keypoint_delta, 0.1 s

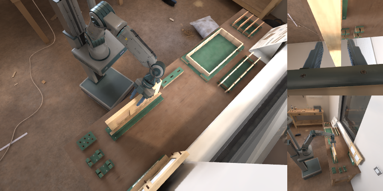R -4 786 303, -47 77 -42, 67 -1 -75, 46. Base. Camera 1041, 5 92 39, 100 -5 0

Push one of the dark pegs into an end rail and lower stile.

R462472497512508487518502493 B500500500
